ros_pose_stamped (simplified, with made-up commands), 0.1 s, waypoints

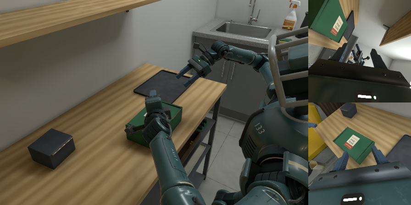R 462 -181 1081, 56 60 -57, 73 -69 0, 70. L 457 93 1119, 47 -86 -22, 26 -11 96, 70. Base. Camera 160 676 1558, 38 -74 -55, -89 -46 0
right_pose: {position: {x: 0.4616, y: -0.1806, z: 1.0809}, orientation: {x: -0.815, y: -0.351, z: -0.423, w: 0.185}}
right_gripper: {position: 0.0697}
left_pose: {position: {x: 0.4574, y: 0.0926, z: 1.1187}, orientation: {x: 0.737, y: 0.259, z: 0.101, w: 0.616}}
left_gripper: {position: 0.0700}
base: {forward: 0.0000, left: 0.0000, turn_left: 0.000}

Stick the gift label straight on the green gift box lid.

finished: true
